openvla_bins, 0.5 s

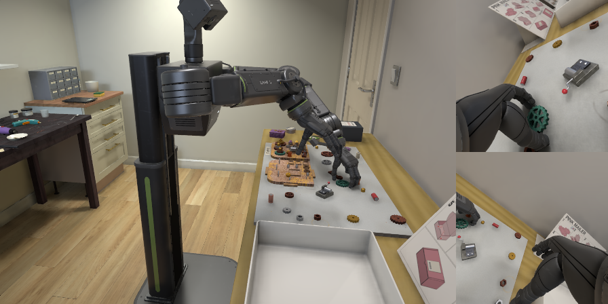R 239 5 843, 0 94 35, 94 12 -33, 81, tips 13 -10 103, 18 89 104, 3 90 105, -11 90 102, -24 88 86. L 396 100 1086, 0 94 34, -59 -28 76, 56, tips 12 -5 105, 20 -74 105, 6 -73 105, -8 -34 55, -18 -33 50. Base. Camera 1314, 0 -94 -35

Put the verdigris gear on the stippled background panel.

128 128 128 128 128 128 255 128 128 128 128 128 128 128 128 128 128 128 128 128 128 128 128 129 128 128 128 128 118 128 125 128 128 134 128 128 132 128 128 128 128 128 128 128 128 128 128
